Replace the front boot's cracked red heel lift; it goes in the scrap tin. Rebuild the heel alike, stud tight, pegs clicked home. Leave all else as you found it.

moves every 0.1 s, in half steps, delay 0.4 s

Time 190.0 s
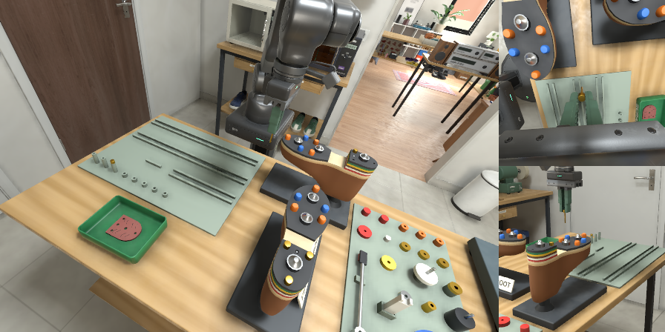C541 R532573366499600500458500409010e538485454

R609496492
R606498491
R598498492
R573498495
R547498496
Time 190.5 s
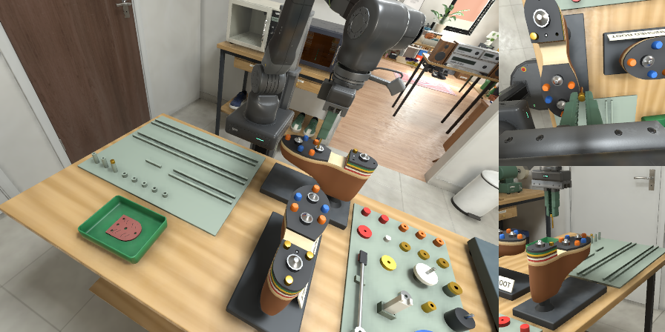C541 R562570363499600500458500409010e548487450

R522498499
hold
hold
hold
hold
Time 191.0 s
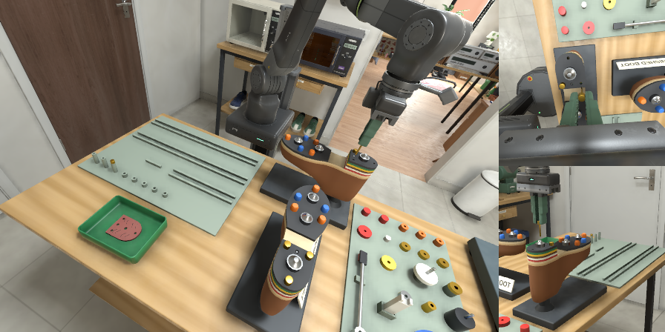C541 R582570360500600500458500409010e555490446

R497500503
R495500504
hold
R496498502
hold
hold
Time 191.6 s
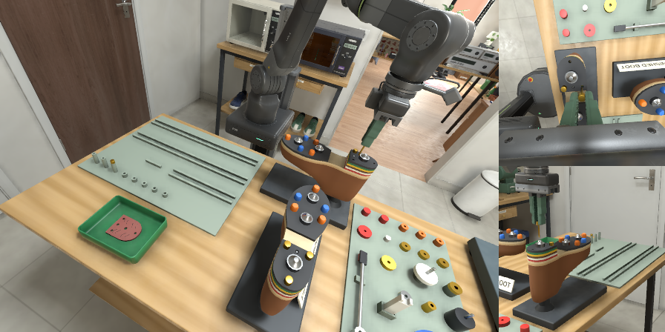C541 R582571361500600500458500409010e555490447

R495512504
R494524505
R495524503
R496518502
R499510503
R499502503
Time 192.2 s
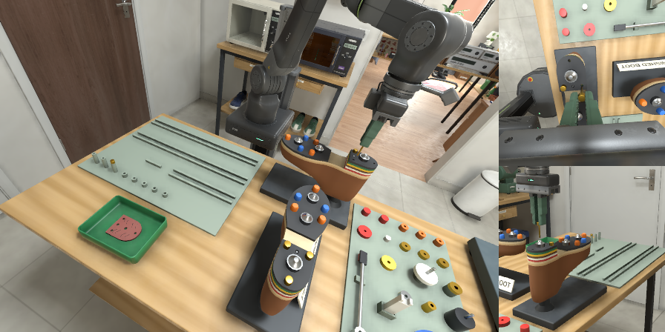C541 R581573361500600500458500409010e555490447

hold
hold
R499508503
R499520503
R498526501
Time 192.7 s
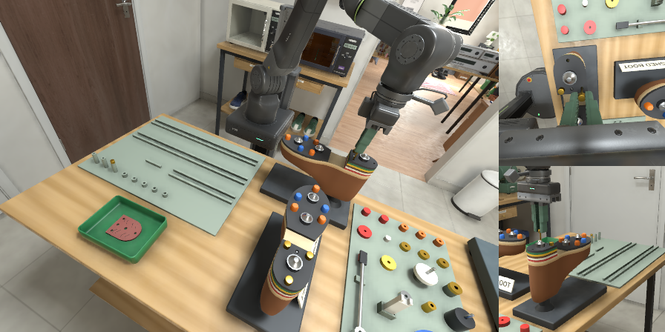C541 R581576361500600500458500409010e555490446

R498528501
R497532503
R497536503
R499540503
R497530503
R497518503
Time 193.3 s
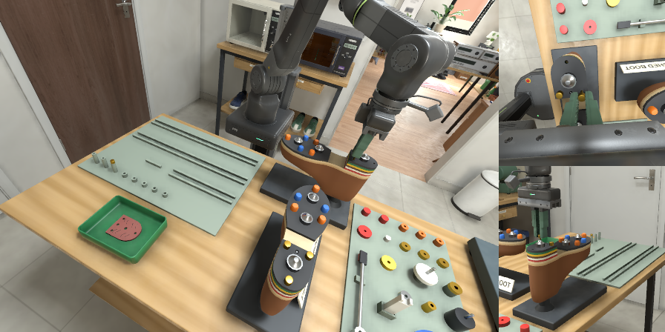C541 R581580361500600499458499409010e555491445

R497512503
R497504503
R497498503
R497496503
hold
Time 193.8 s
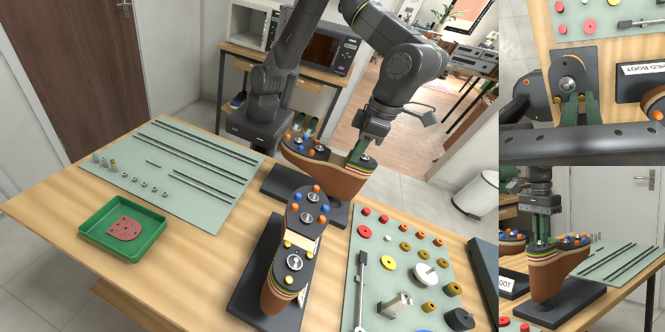C541 R581584361500600499458499409010e556491444

hold
R497496503501500502510
hold
hold
hold
hold
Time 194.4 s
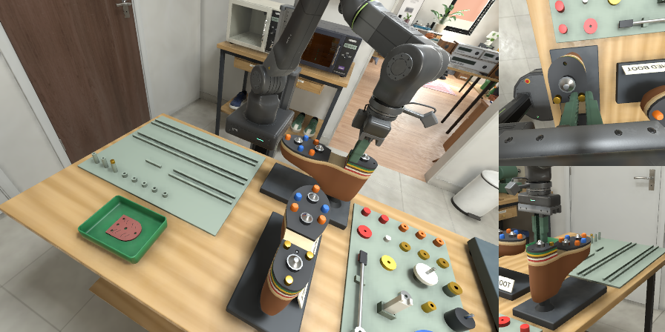C541 R581584361500600500458500409010e556491444

hold
hold
hold
R499490503
R499478503
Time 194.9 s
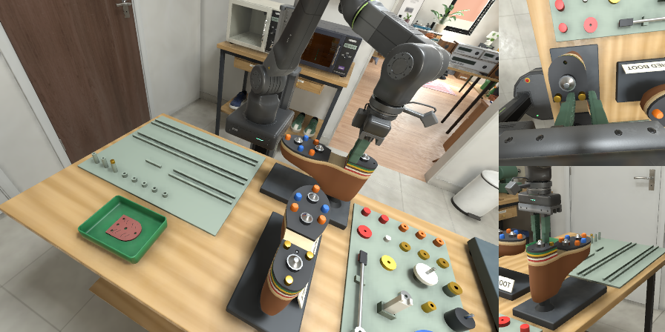C541 R581583361499600500458500409020e556491444

R498464501
R496458502
R478462504
R454474506
R425490508
R405504509
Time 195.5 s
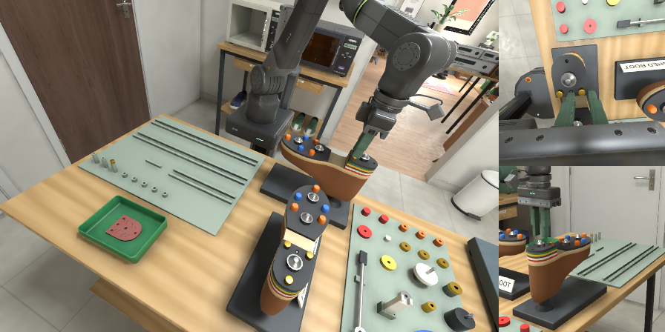C541 R581577361499600500458500409020e555490446

R396512508
R395518511
R397520510
R397522510500500500500
R397524510
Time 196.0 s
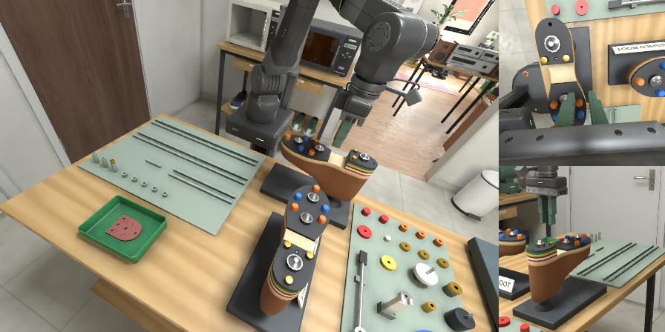C541 R560575363500600500458500409020e546487450

R397524510
R397522510
R397524510
R399526509
R399528509
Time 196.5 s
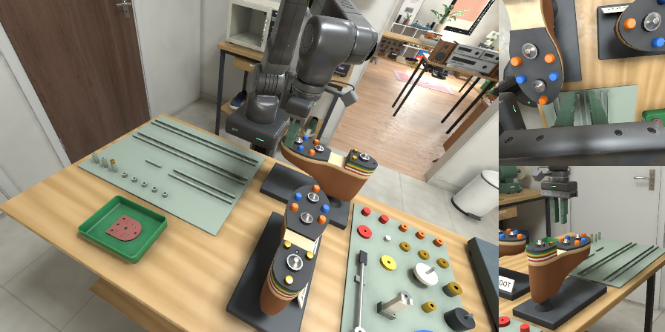C541 R532581365500600500458500409020e537486450

R399526511
R398526512
R399528509
R399528509
R399526509
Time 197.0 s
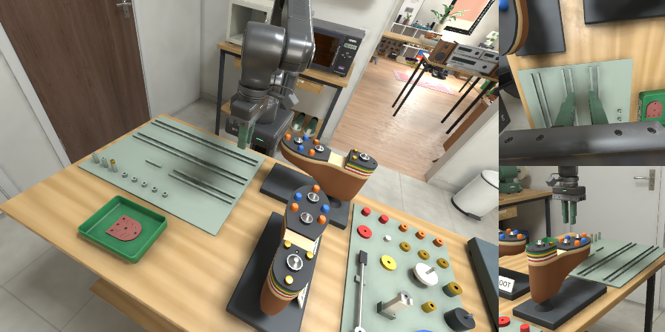C541 R504589367500600500458500409020e528488446

R399526509
R399526511
R399526511
R401526510
R400528509
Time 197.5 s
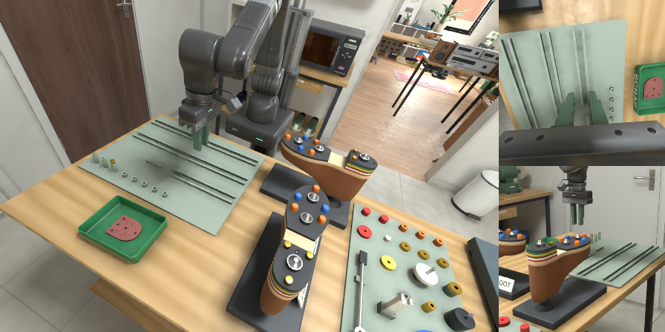C541 R476597369500600500458500409020e516492439

R399528509
R399528509
R401528510
R403528509
R411530508
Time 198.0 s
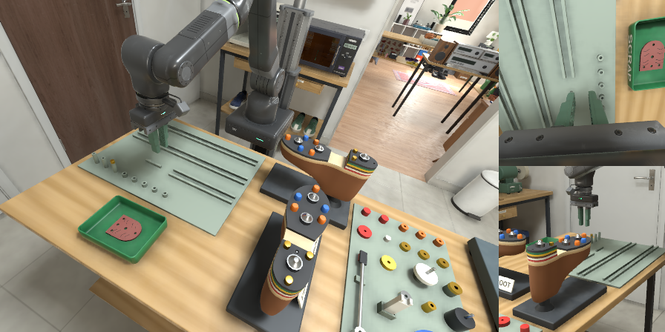C541 R448605372500600500458500409020e501500432

R422532507
R437536507
R453538504
R475526503
R495512503
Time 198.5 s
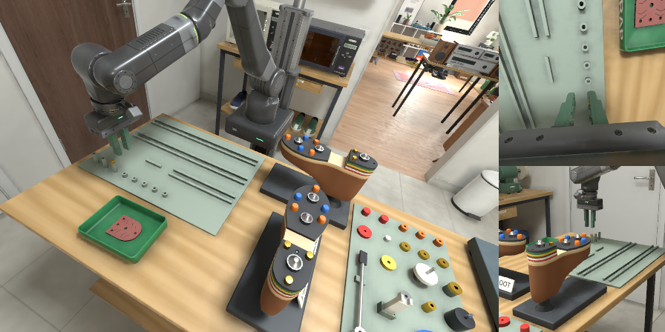C541 R422613374500600500458500409020e485512427

R503502501
hold
hold
hold
hold
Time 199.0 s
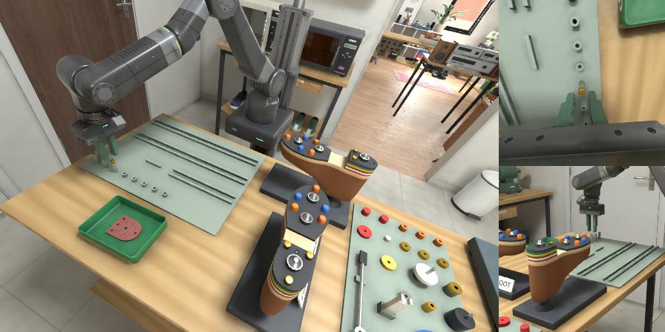C541 R416620375500600500458500409020e480517425

hold
R504498500
R506498499
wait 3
R501506502
R501516502
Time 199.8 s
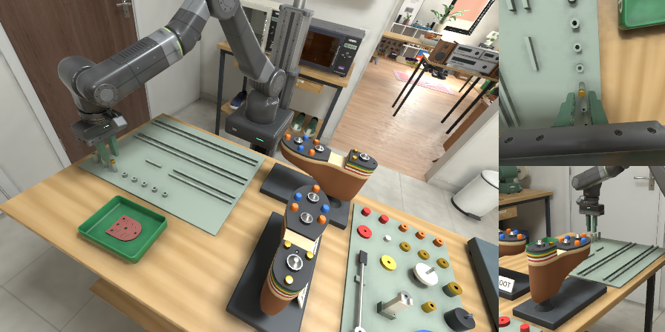C541 R416620374500600500458500409020e480517425

R503520501
R503518503
hold
R501502502
hold
R503498501500500500480
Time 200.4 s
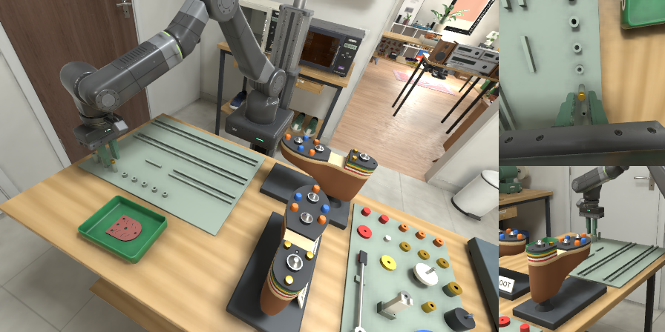C541 R416624374500600500458500409020e479518424

R503498501
hold
hold
hold
hold
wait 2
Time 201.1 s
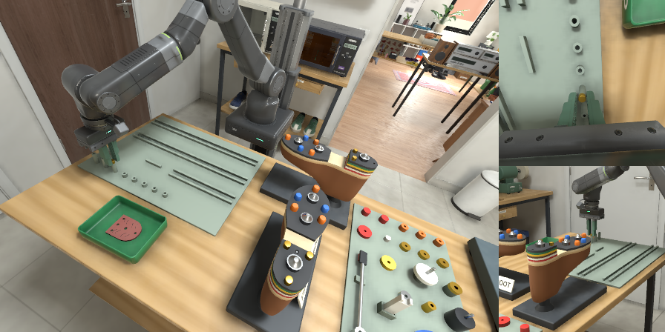C541 R416624374500600500458500409010e479518424

R503476501
R503454501
R501434502
R504426500
R526430499
R553442495
R579450494
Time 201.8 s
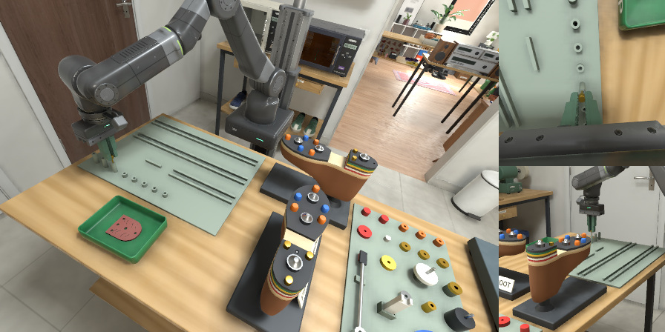C541 R416616374500600500458500409009e481515426

R596452493
R604456492
R607460493
R607462493
R607462493
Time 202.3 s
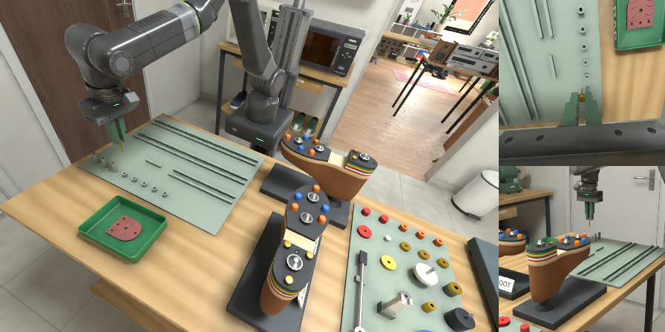C541 R432600373499600500458500409009e493504432

R606464491
R606464491
R607464493
R607462493
R607462493
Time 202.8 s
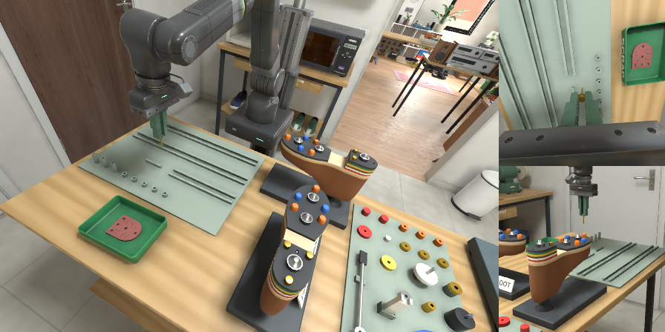C541 R461590370499600500458500409009e510494439

R606464491
R605464493
R605464493
R605462493
R606462491
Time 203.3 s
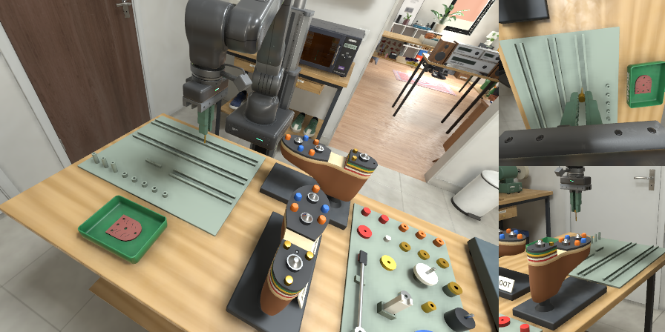C541 R493579367499600500458500409009e524488447

R606462491
R605464493
R605468493
R607472493
R608478490
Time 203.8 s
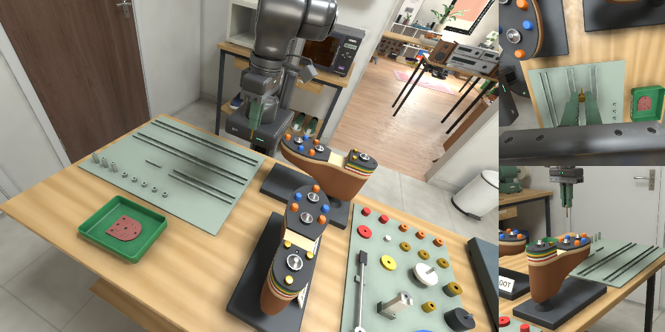C541 R519570365499600500458500409009e534485453

R609484492
R610492491
R611498493
R609506494
R609514492
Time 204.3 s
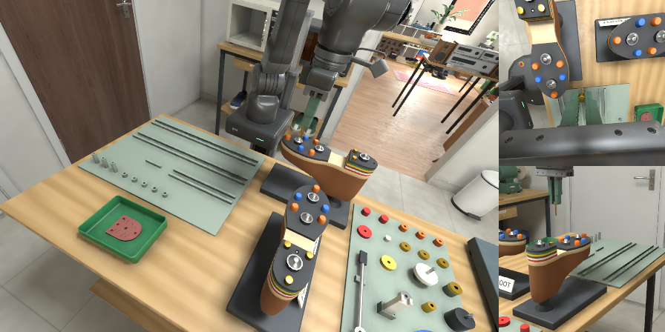C541 R549563362499600500458500409009e542486452

R604518492
R596520493
R573514495
R547508498
R520504500
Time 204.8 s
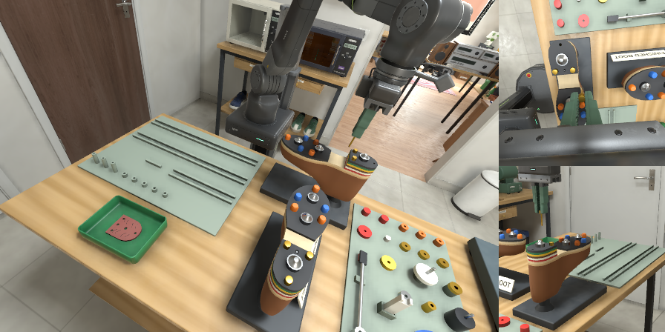C541 R579566359499600500458500409009e554490447

R505502502
hold
hold
hold
R496498502
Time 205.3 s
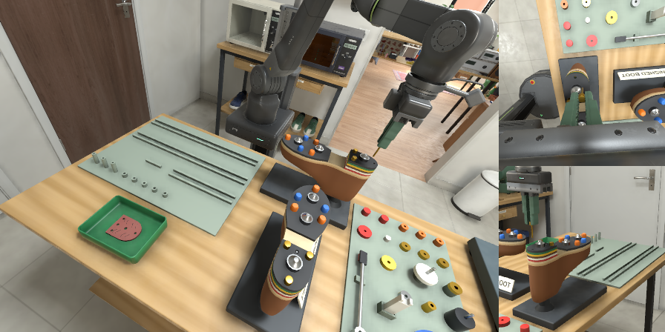C541 R591569358500600500458500409009e559493444

R495498503
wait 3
R511508506
R522518510
R524524509
R516522506
R506520504
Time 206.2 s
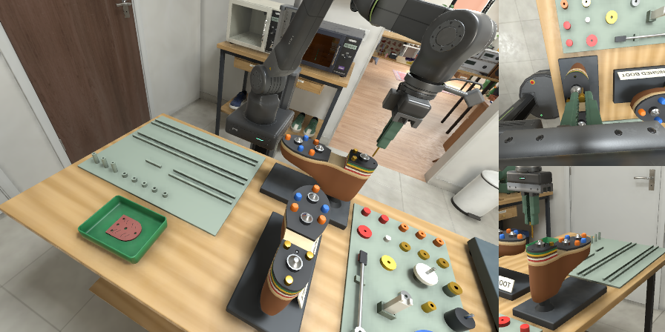C541 R591569358500600500458500409009e559493444

R502516504
R499508503
hold
hold
R498510501
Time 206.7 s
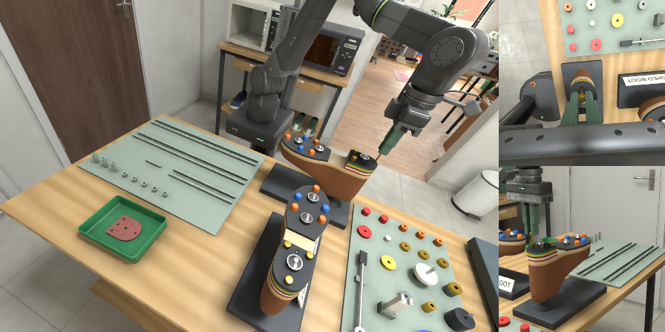C541 R595575360500600500458500409009e562494443

R498520501
R499526503
R499528503
R499532503
R499534503500500500500
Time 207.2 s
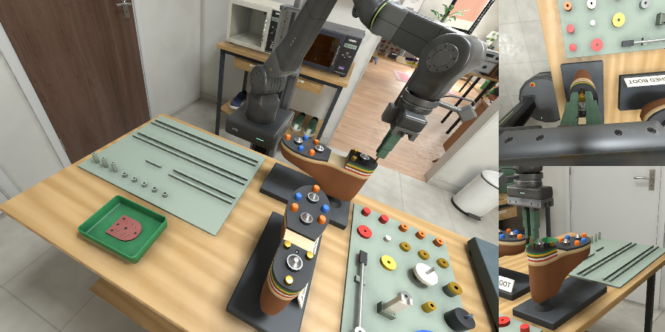C541 R595578360500600500458500409009e562494442

R498542501
R496532502
R497518503
R497510503
R499502503
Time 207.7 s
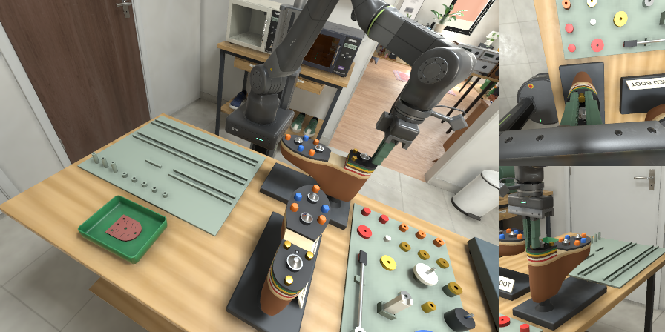C541 R596584360500600499458500409010e563495441

R499496503
hold
hold
R497496503500500500510
hold
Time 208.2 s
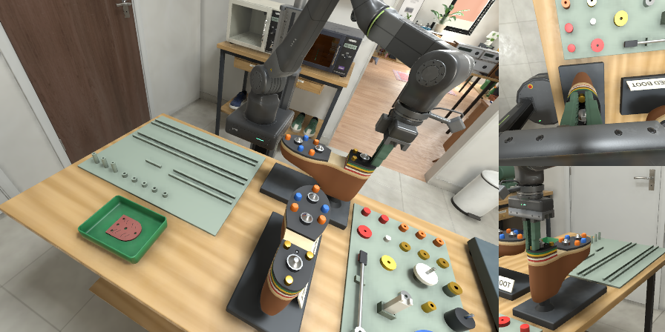C541 R596584360500600500458499409010e563495441

hold
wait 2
R498496501
hold
hold
R499500503
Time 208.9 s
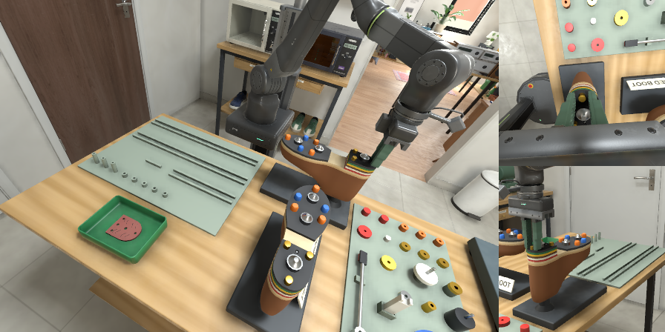C541 R595583360500600500458499409020e562495442

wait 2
R499484503
R499468503
R494452505
R482444508500500500540
R456448520
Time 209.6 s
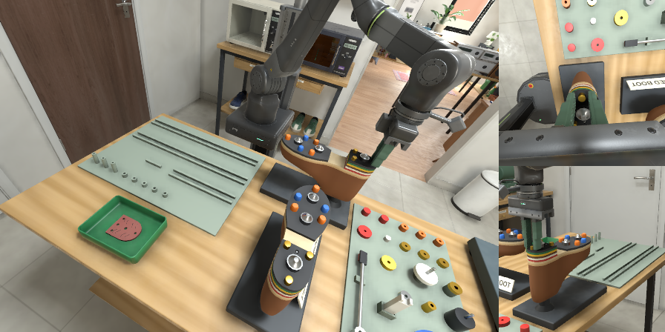C541 R595582360500600500458500409020e562495442

R432462534
R421476539
R425484537
R443490529
R463494519
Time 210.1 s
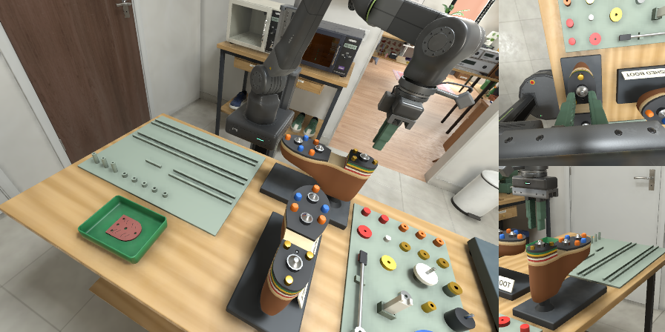C541 R587570364500600500458500409020e556489449

R480498509
hold
hold
hold
hold
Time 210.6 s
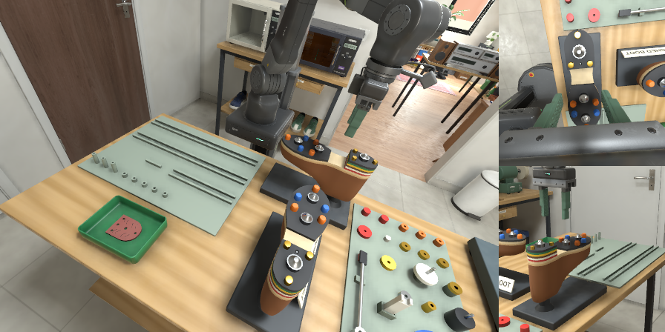C541 R573568370500600500458500409060e549485456

hold
hold
hold
hold
hold
